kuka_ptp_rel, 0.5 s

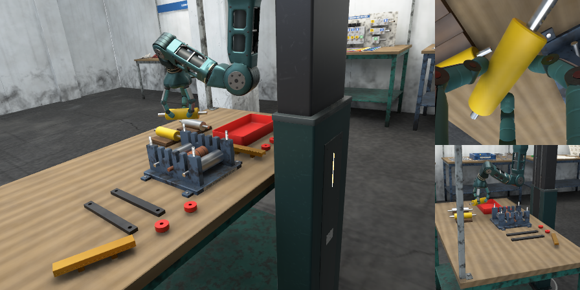R joints -17 -2 123 -40 -105 -120, 370 19 136, 0 0 -100, -51 86 0, 51, tips 0 -32 153, 30 17 153, -30 17 153. Torso joints 823. Base. Camera -448 728 411, 64 -68 -36, -75 -65 -9

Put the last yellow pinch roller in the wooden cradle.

PTP_REL {A1 9.99, A2 11.82, A3 -21.86, A4 -0.81, A5 1.58, A6 13.98}
GRIP(36.7)
